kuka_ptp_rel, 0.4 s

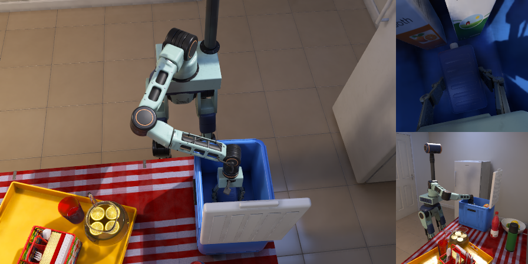R joints 32 95 74 105 -115 73 -99, 544 147 53, 26 -2 -97, -5 -100 1, 91. Torso joints 432. Camera 1095 -66 1602, -50 7 -86, 10 99 2

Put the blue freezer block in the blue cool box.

PTP_REL {A1 -0.08, A2 -0.05, A3 -0.19, A4 0.03, A5 -0.03, A6 -0.14, A7 0.19}
GRIP(81.7)
